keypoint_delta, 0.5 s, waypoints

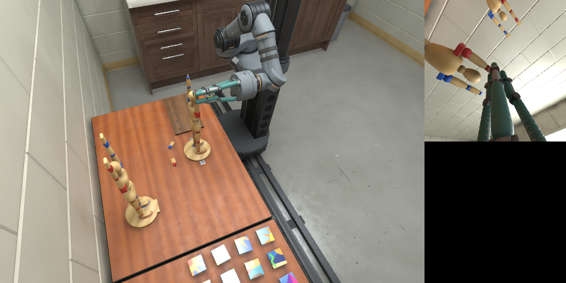R -45 547 612, -93 -6 -38, 38 -8 -92, 21. Base. Camera 920, 0 79 61, 100 0 0

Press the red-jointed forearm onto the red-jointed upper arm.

R500500500493500516506497484
